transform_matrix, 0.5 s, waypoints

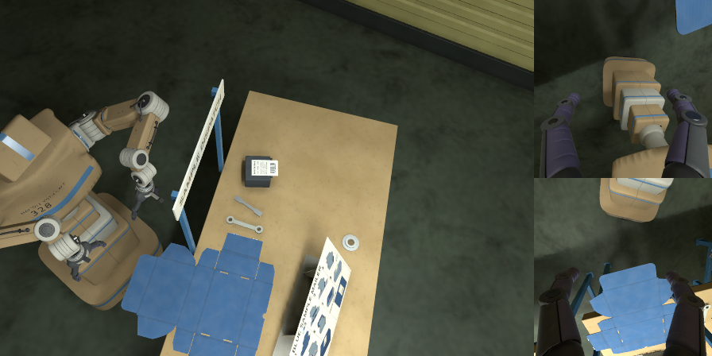R 401 -79 1016, -4 8 -100, -15 98 8, 122, tips 0 -70 147, 0 69 147. L 349 208 924, -6 -17 -98, 13 -98 16, 122, tips 0 70 146, 0 -69 147. Base. Camera 1076 -66 2525, -24 38 -89, 78 63 6
right matrix: -0.988 -0.152 -0.038 0.401 -0.155 0.985 0.077 -0.079 0.026 0.082 -0.996 1.016; gripper: 0.122; thumb: 0.000 -0.070 0.147; index: 0.000 0.069 0.147
left matrix: 0.990 0.132 -0.058 0.349 0.120 -0.978 -0.169 0.208 -0.079 0.160 -0.984 0.924; gripper: 0.122; thumb: 0.000 0.070 0.146; index: 0.000 -0.069 0.147
base: 0.000 0.000 0.000

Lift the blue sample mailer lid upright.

right matrix: -0.850 -0.487 -0.202 0.402 -0.523 0.727 0.445 -0.080 -0.070 0.484 -0.872 0.974; gripper: 0.086; thumb: 0.000 -0.055 0.146; index: 0.000 0.046 0.147
left matrix: 0.755 0.638 -0.155 0.355 0.410 -0.643 -0.647 0.191 -0.512 0.424 -0.747 0.895; gripper: 0.087; thumb: 0.000 0.055 0.146; index: 0.000 -0.047 0.147
base: -0.001 0.000 -0.001
